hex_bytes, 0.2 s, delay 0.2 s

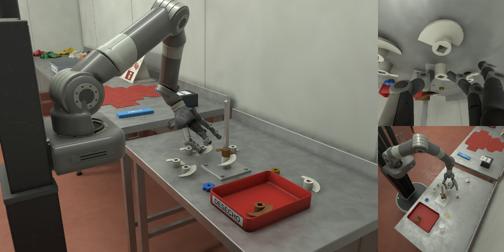R 46 557 1339, 50 82 -28, 54 -4 84, 26, tips 0 -26 175, 30 95 176, 0 23 178, -30 94 176. Camera 610, 0 33 94, 100 1 0

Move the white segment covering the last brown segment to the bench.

81A7FA82A800800800ED5800800800800800800800800800800800800
